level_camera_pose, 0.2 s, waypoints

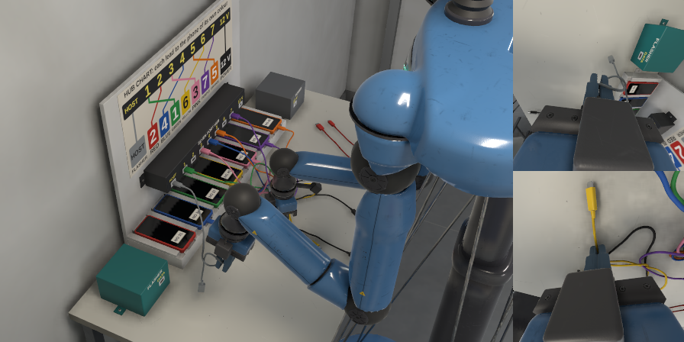R 78 1300 1253, 0 100 1, -30 -1 95, 4. L -64 1148 985, -19 98 11, -87 -22 44, 7. Base. Camera 2106, 1 66 75, 100 -1 0
R519825563500600501470499595004 L484787496481598511413478544007 B500500500

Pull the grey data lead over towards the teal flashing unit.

R522827560500600500472500596006 L485782494476596513407473526006
